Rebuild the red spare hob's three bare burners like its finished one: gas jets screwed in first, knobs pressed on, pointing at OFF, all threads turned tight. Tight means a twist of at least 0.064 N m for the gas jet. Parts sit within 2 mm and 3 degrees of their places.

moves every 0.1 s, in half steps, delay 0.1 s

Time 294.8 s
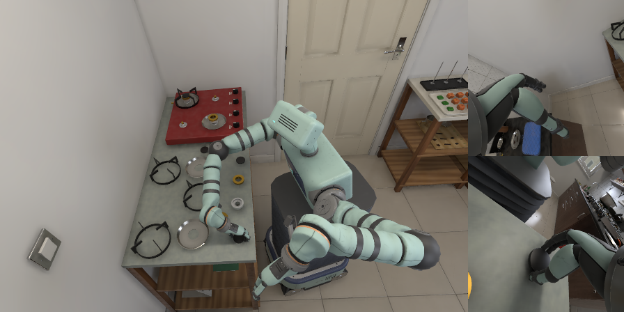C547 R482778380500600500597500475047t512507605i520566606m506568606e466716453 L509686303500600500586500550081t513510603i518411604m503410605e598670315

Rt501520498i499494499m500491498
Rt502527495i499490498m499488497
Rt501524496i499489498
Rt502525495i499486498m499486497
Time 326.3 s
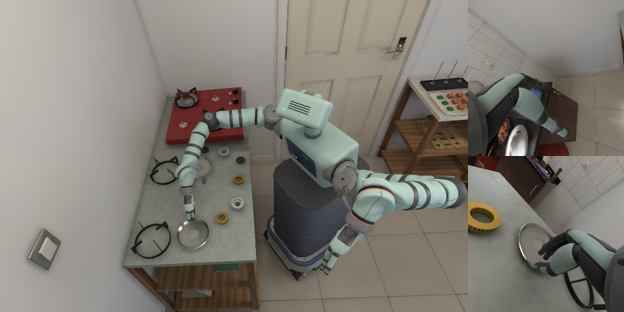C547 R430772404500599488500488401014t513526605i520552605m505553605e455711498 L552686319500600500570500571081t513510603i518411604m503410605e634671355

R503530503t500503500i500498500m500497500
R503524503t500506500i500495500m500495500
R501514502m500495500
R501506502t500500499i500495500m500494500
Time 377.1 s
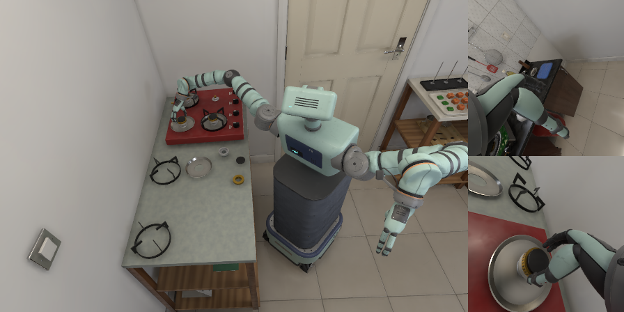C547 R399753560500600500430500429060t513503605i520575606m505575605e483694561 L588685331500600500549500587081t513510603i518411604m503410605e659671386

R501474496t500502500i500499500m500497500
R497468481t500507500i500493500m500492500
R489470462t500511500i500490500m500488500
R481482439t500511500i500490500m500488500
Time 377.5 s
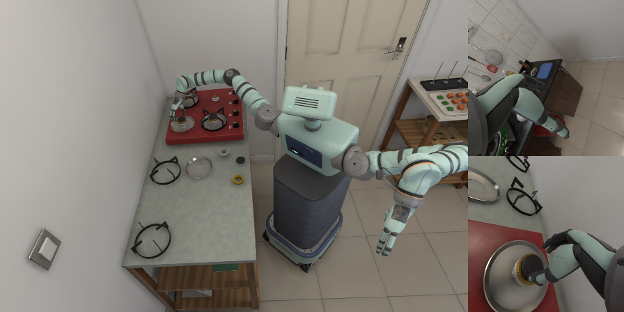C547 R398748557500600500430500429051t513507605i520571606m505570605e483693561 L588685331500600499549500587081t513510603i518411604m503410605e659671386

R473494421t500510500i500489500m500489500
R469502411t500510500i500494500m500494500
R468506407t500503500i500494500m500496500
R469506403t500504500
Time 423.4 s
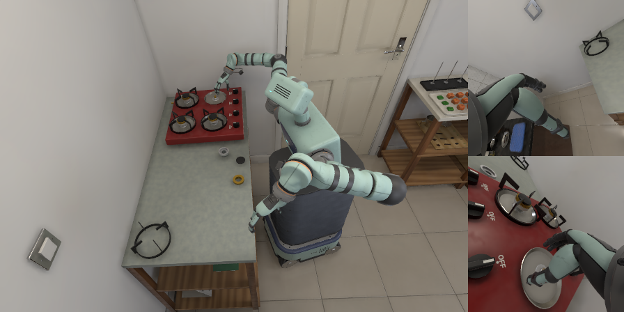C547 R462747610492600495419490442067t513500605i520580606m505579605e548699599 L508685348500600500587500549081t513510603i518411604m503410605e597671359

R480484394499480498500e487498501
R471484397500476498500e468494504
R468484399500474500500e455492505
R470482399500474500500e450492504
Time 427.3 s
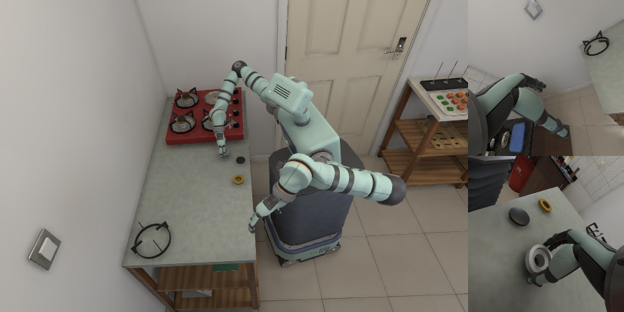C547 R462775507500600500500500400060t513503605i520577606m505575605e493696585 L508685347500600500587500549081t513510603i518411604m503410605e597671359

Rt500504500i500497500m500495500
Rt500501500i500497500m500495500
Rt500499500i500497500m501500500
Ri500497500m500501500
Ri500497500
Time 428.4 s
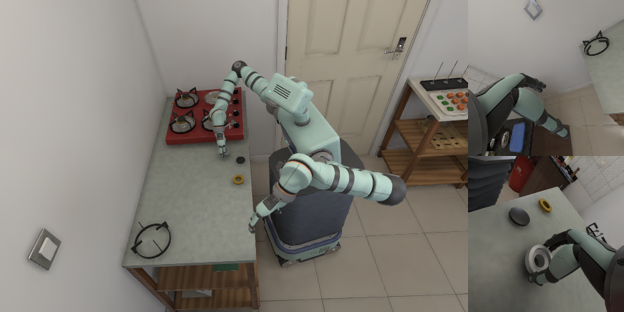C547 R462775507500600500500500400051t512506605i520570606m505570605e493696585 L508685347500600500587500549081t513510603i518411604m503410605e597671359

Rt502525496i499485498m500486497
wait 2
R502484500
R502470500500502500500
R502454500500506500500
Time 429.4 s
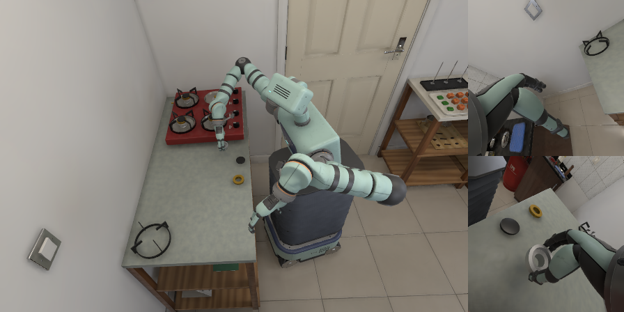C547 R462761507500600500493500400050t513507605i521569605m505569605e499692588 L508685347500600500587500549081t513510603i518411604m503410605e597671359

R485410535500518500500
R472428559498518500500
R464450577498518500500
R461472589500518500500
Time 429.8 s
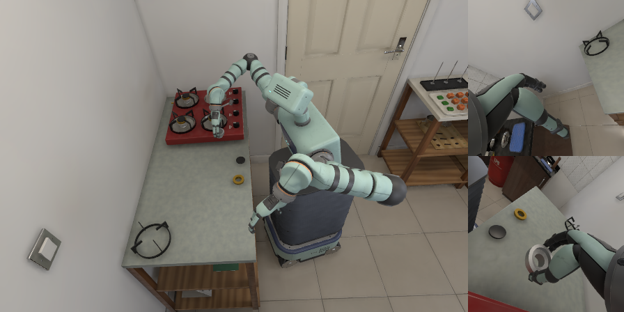C547 R458742515500600500480500402050t513507605i521569605m505569605e509690592 L508686347500600500587500549081t513510603i518411604m503410605e597671359

R463488596502518500500
R470494600502522500500
R478494600500524500500e538512514
R488494604502528500500
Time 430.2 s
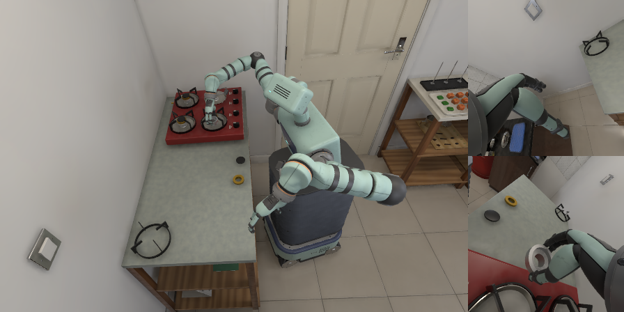C547 R450738536500600500466500406050t513507605i521569605m505569605e518691596 L508685347500600500587500549081t513510603i518411604m503410605e597671359

R496494604502530500500
R500494603502530500500
R504494604502530499500
R508492603502528499500
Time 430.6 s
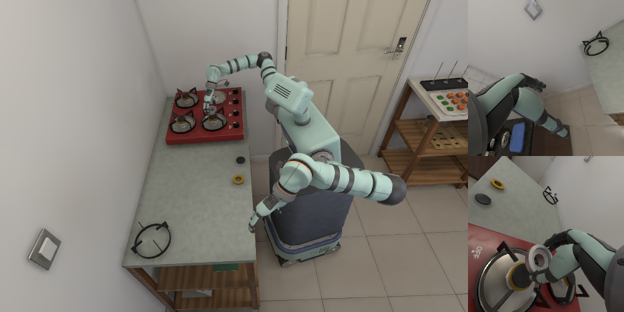C547 R448737559500600499446499416050t513507605i521569605m505569605e529693598 L508685348500600500587500549081t513510603i518411604m503410605e597671359

R513492602502526500500e536510503
R513492602502526500500e528510503
R511492602502526500500e518504501
R507492603502522500500e506498500
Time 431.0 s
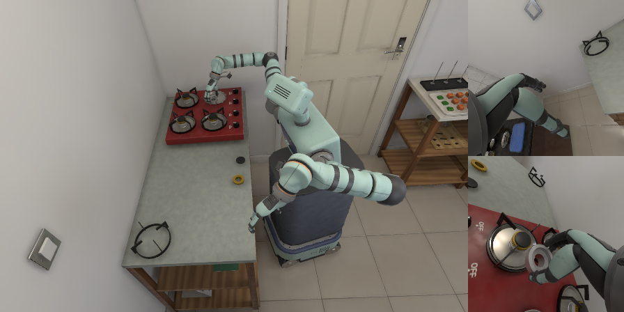C547 R449736582500600500429500429050t513507605i521569605m505569605e537695599 L508685347500600500587500549081t513510603i518411604m503410605e597671359

R500492603502518500500e490498499
R494494604502516500500e475496500
R491504599502514500500e463496499
R491522584502512500500e461498498
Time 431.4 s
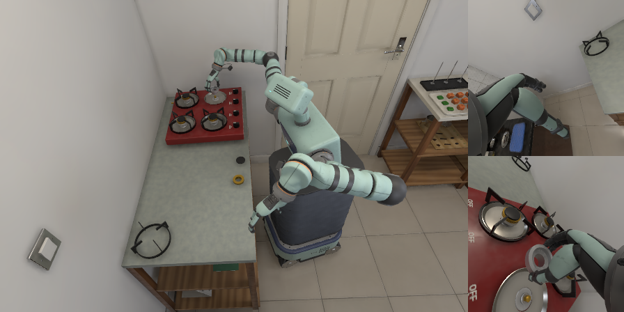C547 R449735605500600499420499441050t513507605i521569605m505569605e535695599 L508685348500600500587500549081t513510603i518411604m503410605e597671359

R493542566502512499500e466504497
R496550538502510499500
R498548516502508500500
R501536504
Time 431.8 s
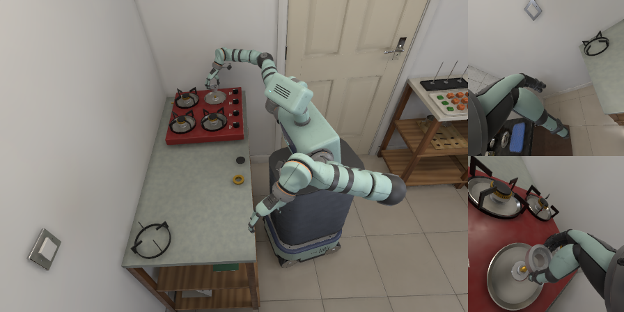C547 R447744620500600499415500448050t513507605i521569605m505569605e529695599 L508685348500600500587500549081t513510603i518411604m503410605e597671359

R502522500
R502508499
hold
R502498499
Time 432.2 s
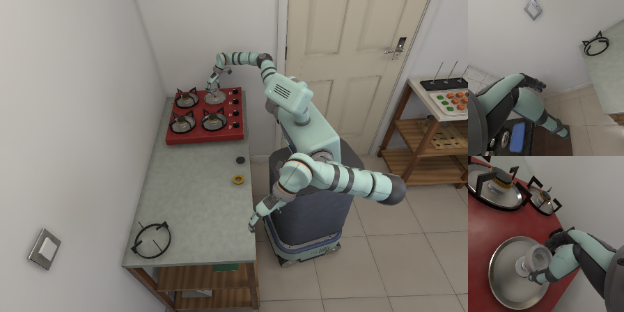C547 R447750621500600500414500449050t513507605i521569605m505569605e528696599 L508685348500600500587500549081t513510603i518411604m503410605e597671359

hold
hold
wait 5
R503494497
hold
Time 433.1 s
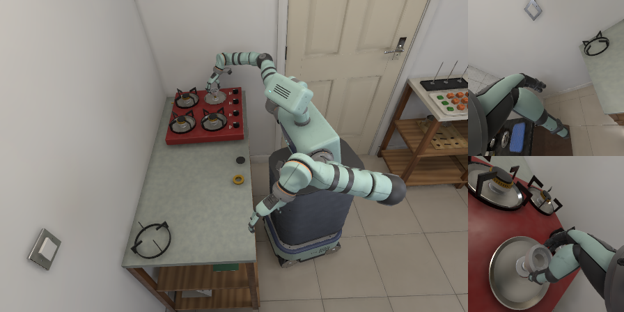C547 R447750621500600500414500449050t513507605i521569605m505569605e528696599 L508685348500600500587500549081t513510603i518411604m503410605e597671359

hold
hold
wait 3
R500506500
R498518501
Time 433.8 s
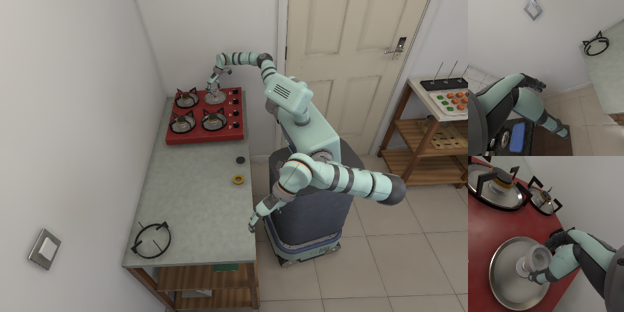C547 R447750620500600500414500449050t513507605i521569605m505569605e528696599 L508685348500600500587500549081t513510603i518411604m503410605e597671359

R498526500
R500530500
R502524500
R502514499
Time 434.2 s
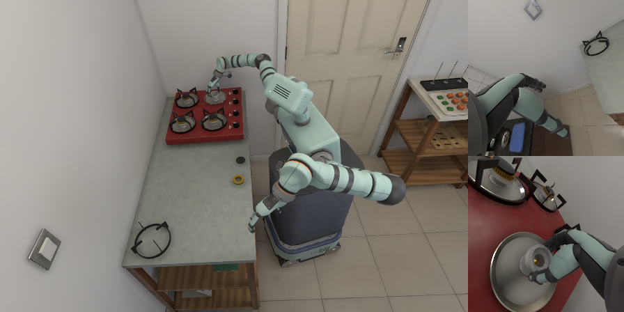C547 R446757621500600500414500449050t513507605i521569605m505569605e526696599 L508685348500600500587500549081t513510603i518411604m503410605e597671359

R502504499
hold
R502496499
hold
hold
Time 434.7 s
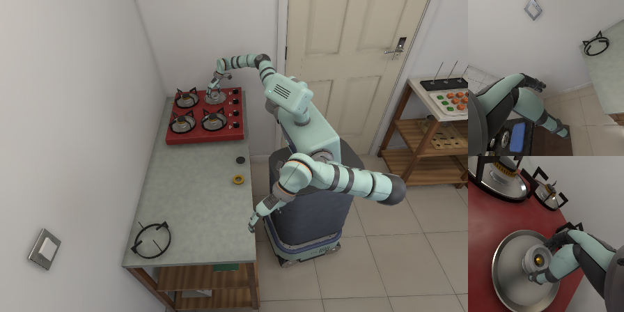C547 R447759621500600500414500449050t513507605i521569605m505569605e525696599 L508685348500600500587500549081t513510603i518411604m503410605e597671359

Rt501513499i498493500m500494499
Rt500499500i500499500m500499500
Ri500501500m500501500
Rt500499500i501502500m500502500
Rt500499500i500503500m500502500
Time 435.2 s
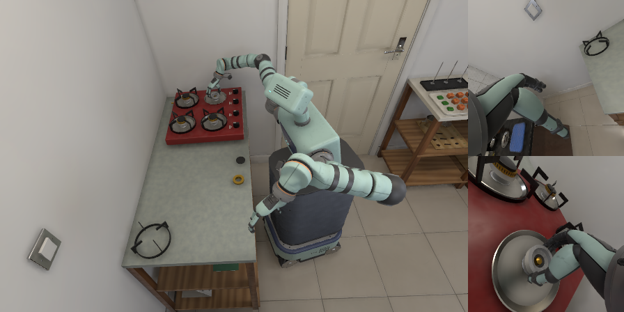C547 R446759620500600500414500449053t513504605i520570605m505570605e525696599 L508685348500600500587500549081t513510603i518411604m503410605e597671359

Rt500498500i500503500m500503500
Rt500493500i500508500m500508500
Rt500495500m500508500
hold
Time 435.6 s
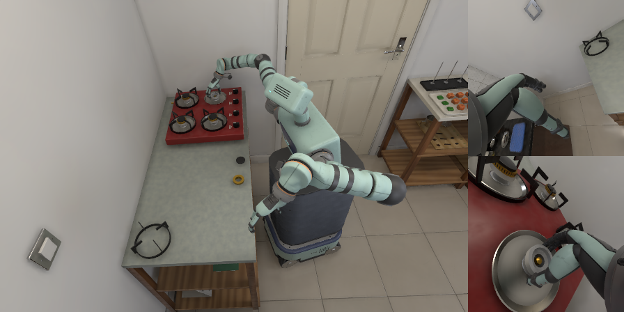C547 R447759620500600500414500449064t513500605i521577606m505576605e525696599 L508685348500600500587500549081t513510603i518411604m503410605e597671359

Ri499501500
Rt500501500
hold
R502490499
R502476499
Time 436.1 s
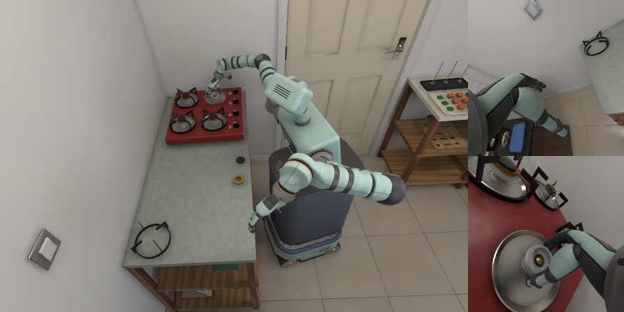C547 R447759620500600500414500449068t513499605i520579605m505580605e525696599 L508685348500600500587500549081t513510603i518411604m503410605e597671359

R502460499500498500500t500499500i500501500m500501500
R503446495500496500500
R505436479500492500500
R511432455500490500500
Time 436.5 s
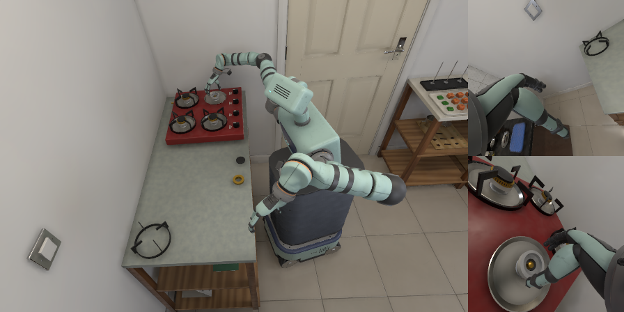C547 R447750619500600500415500447069t513498605i520580605m505580605e527695599 L508685348500600500587500549081t513510603i518411604m503410605e597671359

R514442429500488500500
R517464409500486500500e541502502
R518484399500486500500e539506502
R515496394498486500500e529504501
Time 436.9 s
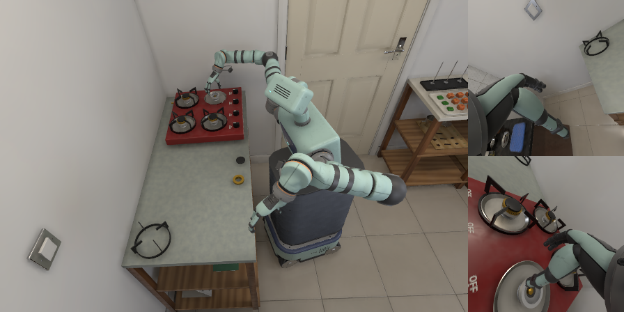C547 R450740603500600501420501440070t513498605i520580605m505580605e535694599 L508685348500600500587500549081t513510603i518411604m503410605e597671359

R510502391498486500500e515500500
R501502391498484500500e496500499
R493504393496480499500
R482504394496474501500
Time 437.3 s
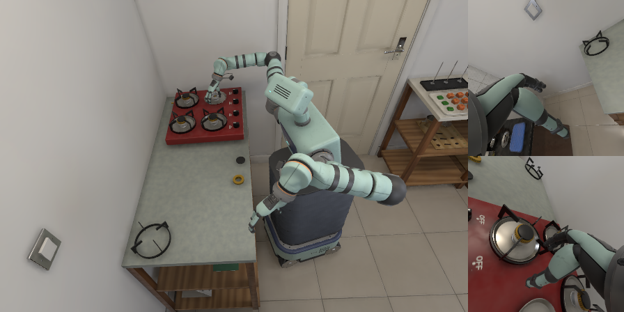C547 R451740580500600501428501431070t513498605i520580605m505580605e539694599 L508686347500600500587500549081t513510603i518411604m503410605e597671359

R476504395498472500500
R473502396498472500500
R473502398498472501500
R479502396500472502500
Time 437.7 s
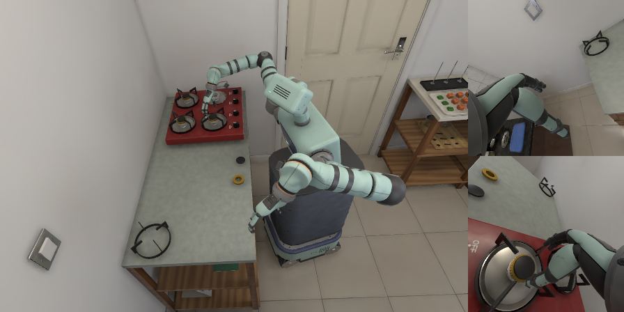C547 R445741556500600500444501417070t513498605i520580605m505580605e528693598 L508685347500600500587500549081t513510603i518411604m503410605e597671359

R488502396500470500500
R494502395498470500500
R500500395498470501500
R507500394498468501500e432490468
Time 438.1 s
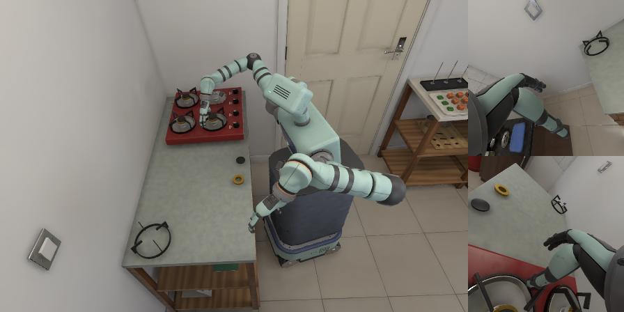C547 R442743533500600501464501407070t513498605i520580605m505580605e512691594 L508685347500600500587500549081t513510603i518411604m503410605e597671359

R510502395500468500500e431486462
R516500397500468500500
R523500396498468501500
R528500398498468501500
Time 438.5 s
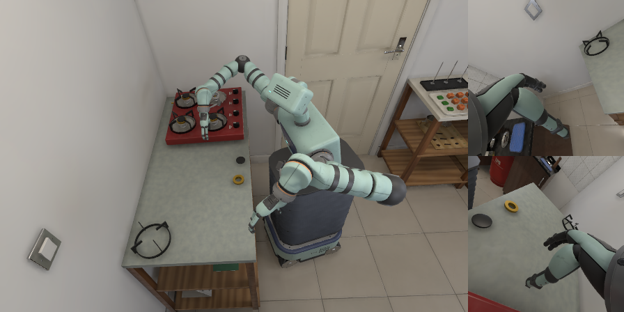C547 R445743509500600501488501401070t513498605i520580605m505580605e497689585 L508686347500600500587500549081t513510603i518411604m503410605e597671359

R536502402500470500500
R543502406500472500500
R552500410498474500500
R561502415498476500500
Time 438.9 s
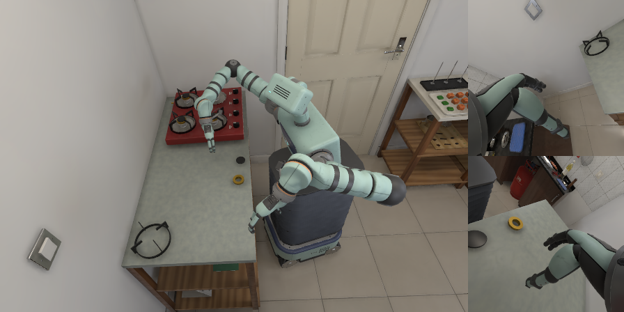C547 R453744487500600501511501401070t513498605i520580605m505580605e485688574 L508685347500600500587500549081t513510603i518411604m503410605e597671359

R568502420498478501500e465488445
R575504426498478500500
R578516431498476500500
R574532437498476500500
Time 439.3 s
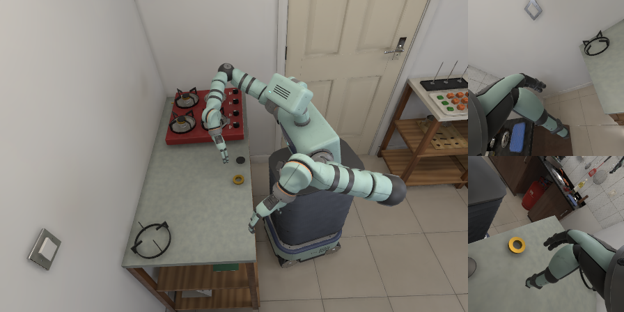C547 R469746470500600501529501404070t513498605i520580605m505580605e476686562 L508685347500600500587500549081t513510603i518411604m503410605e597671359

R561550450498478500500
R544566464498480500500
R528570478498482500500
R513562491500486500500
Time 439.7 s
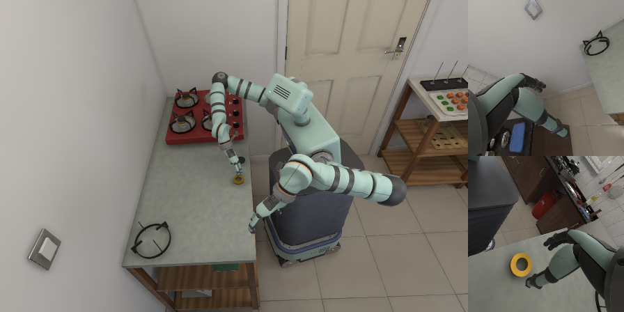C547 R481759459500600500545500410070t513498605i520580605m505580605e469689549 L508686347500600500587500549081t513510603i518411604m503410605e597671359

R506548500500490500500
R503532503
R501516502498498501500
R501504502
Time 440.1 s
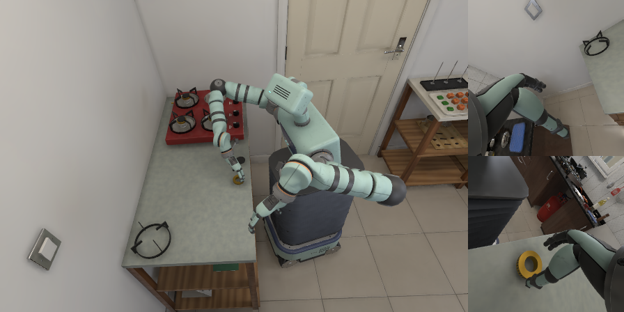C547 R482769458500600500550500413070t513498605i520580605m505580605e466696544 L508686347500600500587500549081t513510603i518411604m503410605e597671359

R501500502500500500500
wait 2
R501496502
hold
R501496504
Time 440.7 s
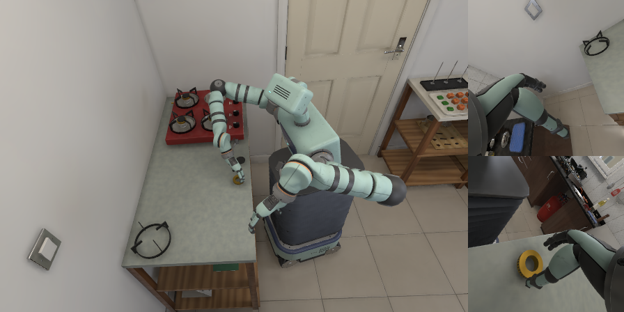C547 R482769458500600500550500414070t513498605i520580605m505580605e465697544 L508686347500600500587500549081t513510603i518411604m503410605e597671359

hold
hold
R501498502
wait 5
R501508502
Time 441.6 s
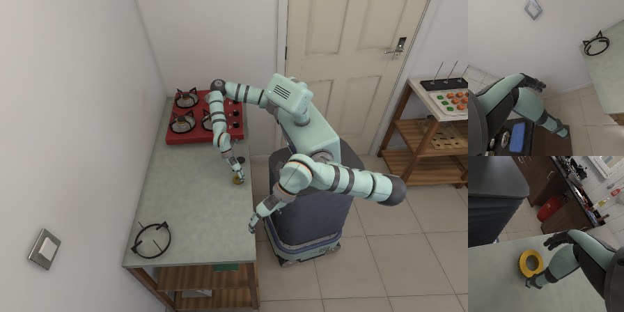C547 R482769459500600500550500414070t513498605i520580605m505580605e466697545 L508686347500600500587500549081t513510603i518411604m503410605e597671359

R503520503
R504526501
R502528500t500503500i500498500m500497500
R501524502t500505500i500496500m500495500
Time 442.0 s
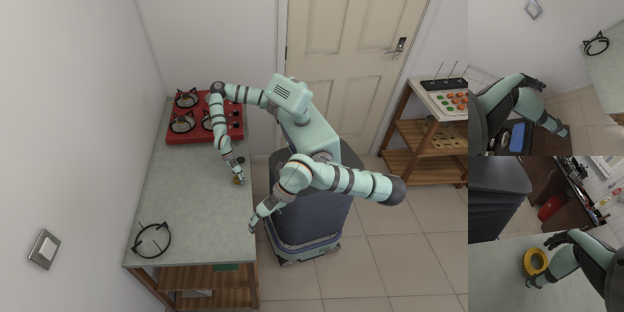C547 R482774459500600500550500414069t513498605i520580605m505580605e465699544 L508686347500600500587500549081t513510603i518411604m503410605e597671359

R501516502i500496500m500495500
Rt500505500i500496500m500495500
Rt500505500i500496500m500495500
Ri500496500m500495500
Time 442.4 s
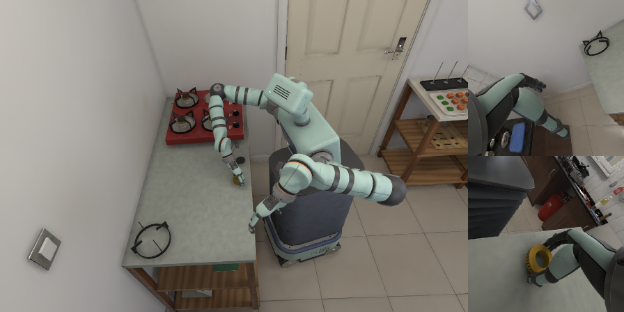C547 R482778459500600500550500414058t513504605i520575605m505574605e464701543 L508686347500600500587500549081t513510603i518411604m503410605e597671359

R502498500t500504500i500496500m500495500
Rt500499500i500496500m501500500
Ri500496500m500501500
Rt500504500i500499500m500498500
Rt501515499i500495500m500493499
Rt501525497i499490499m500488498
Rt501526496i499488499m500488498
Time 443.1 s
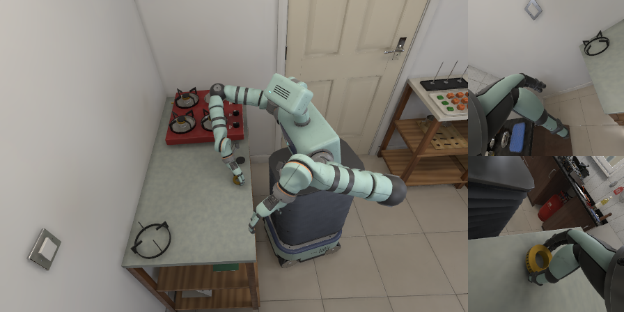C547 R482778459500600500550500414051t513507605i520571605m505570605e464701543 L508686347500600500587500549081t513510603i518411604m503410605e597671359

R501496502t501526495i499486498m500486497
R501484502500502500500
R501468502
R501450502500506500500t502525495
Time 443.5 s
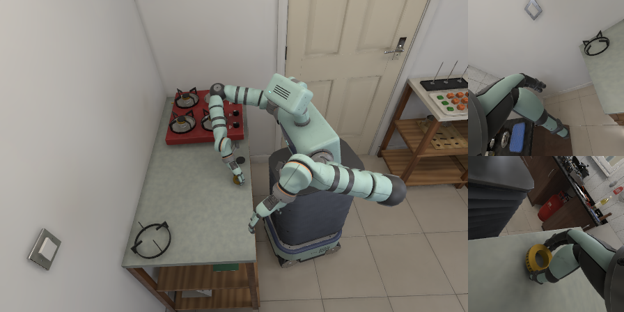C547 R482777459500600500550500413048t513509605i521570605m505570605e464701543 L508686347500600500587500549081t513510603i518411604m503410605e597671359

R501432502500512500500
R499414504500516500500
R493404511500518500500
R477404525500518500500
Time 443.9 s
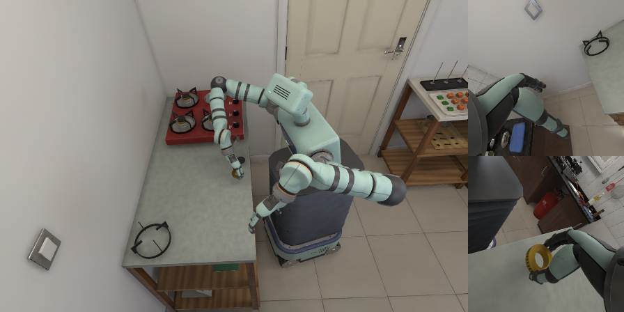C547 R481763459500600500543500410048t513508604i521570605m506569605e467692547 L508686347500600500587500549081t513510603i518411604m503410605e597671359

R458414541500518500500
R442434555500520500500e536480559
R429456566500520500500e536492561
R423474575500520500500e533504556
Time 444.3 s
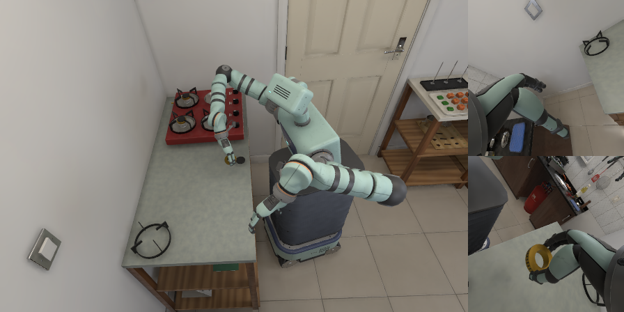C547 R473745467500600500529500404048t513508604i521570605m506569605e475684559 L508686347500600500587500549081t513510603i518411604m503410605e597671359

R426486580500520500500
R432492586502520500500
R439494592502522500500
R448494598500526500500
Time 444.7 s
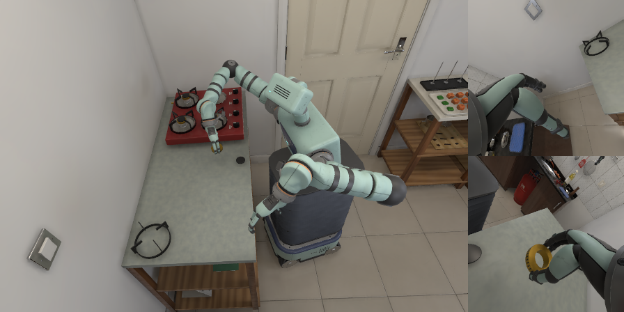C547 R456741484500600500514500401048t513508604i521570605m506569605e483686571 L508686347500600500587500549081t513510603i518411604m503410605e597671359

R457494603502530500500
R466494607502532500500
R474494607502532500500t503526495
R482494609502532500500
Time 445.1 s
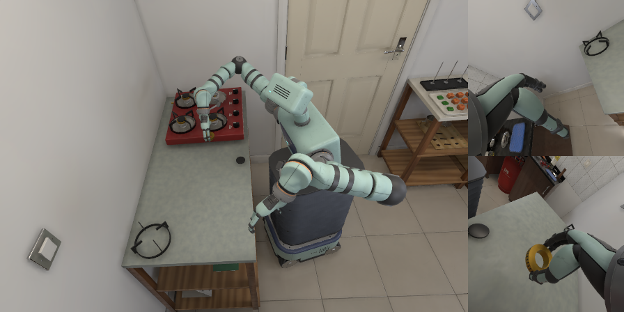C547 R446740506500600499492499400048t513508604i521570605m506569605e494688583 L508685347500600500587500549081t513510603i518411604m503410605e597671359

R486494610502534500500
R492494610502534500500
R498492611502532500500
R506492611502532500500
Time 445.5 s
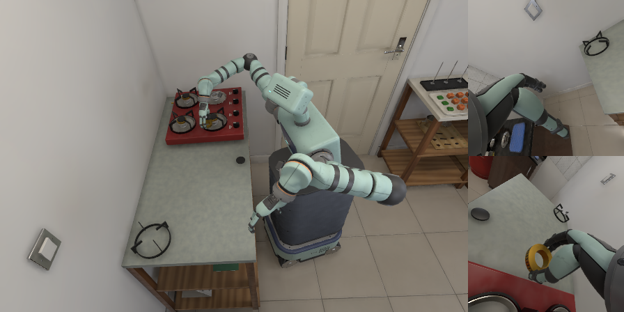C547 R443739530500600500467500406048t514508604i521570605m506569605e509690592 L508685347500600500587500549081t513510603i518411604m503410605e597671359

R513492609502530500500e563512520
R520490606502528500500e565516519
R526492606500530500500e566516515
R533492606500530500500e563512510
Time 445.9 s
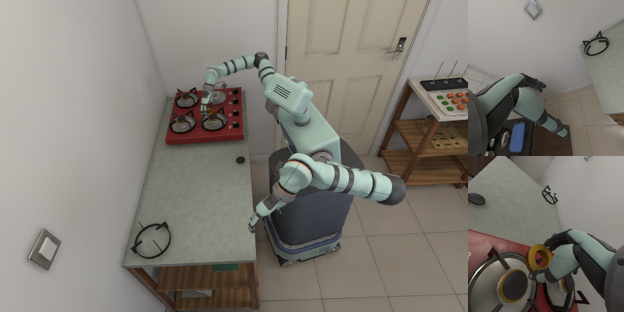C547 R445737554500600500446500416048t514508604i521570605m506569605e525693598 L508685347500600500587500549081t513510603i518411604m503410605e597671359

R533490606502528499500e559510505
R524488605502526499500e545506501
R516490607502524499500e527502501
R507490609502520500500e508498500
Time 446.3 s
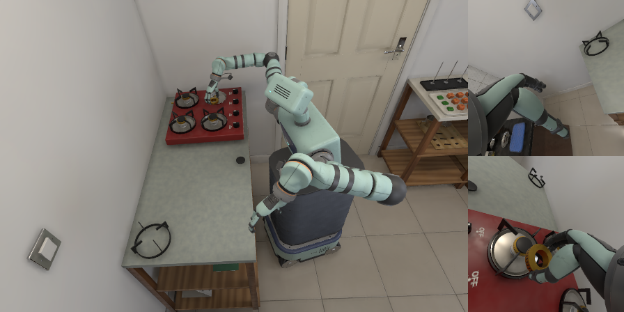C547 R451736578500600500429499430048t514508604i521570605m506569605e538696599 L508685348500600500587500549081t513510603i518411604m503410605e597671359

R501492610502516500500e490496499
R492494610502514500500e473496499
R485500606502514500500e459496500
R484518595502514499500t500526495
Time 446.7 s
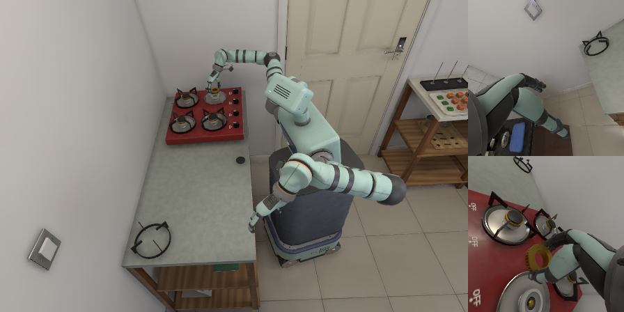C547 R450735602500600499420499440048t514508604i521570605m506569605e537695599 L508685348500600500587500549081t513510603i518411604m503410605e597671359

R486534579502512500500
R493544552502510500500
R497548526504508501500
R499538510504506501500
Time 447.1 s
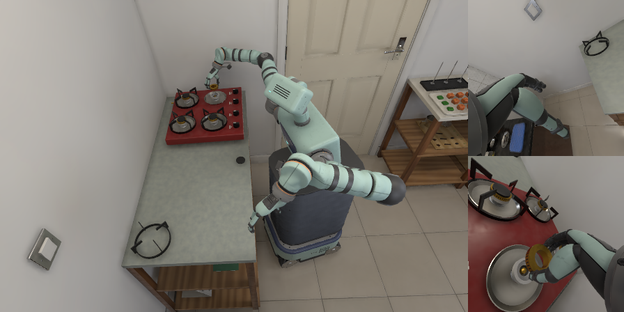C547 R447742619500600499415499447048t513508604i521570605m506569605e529695599 L508685348500600500587500549081t513510603i518411604m503410605e597671359

R502524500
R500510498
hold
hold
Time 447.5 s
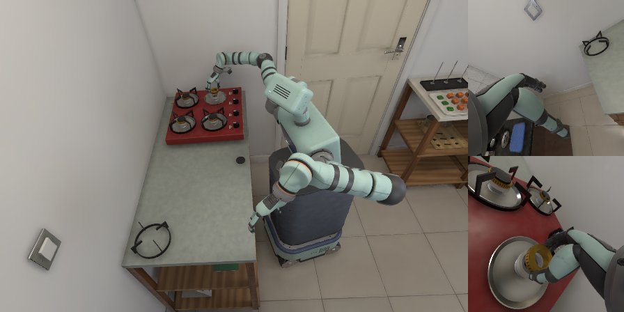C547 R447749621500600500414500450048t513508604i521570605m506569605e528696599 L508685348500600500587500549081t513510603i518411604m503410605e597671359

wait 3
R503494497
R503494495
hold
hold
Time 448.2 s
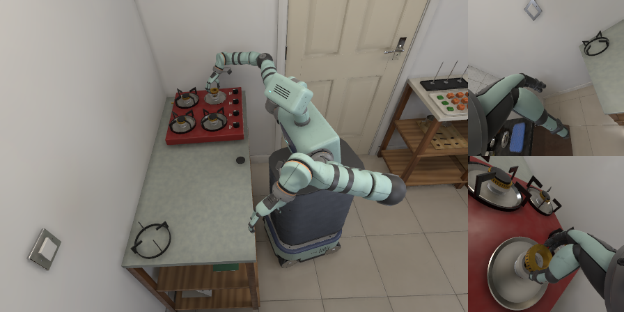C547 R447749620500600500414500450048t513508604i521570605m506569605e528696599 L508685348500600500587500549081t513510603i518411604m503410605e597671359

hold
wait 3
R502510500
R501524502
R502524500
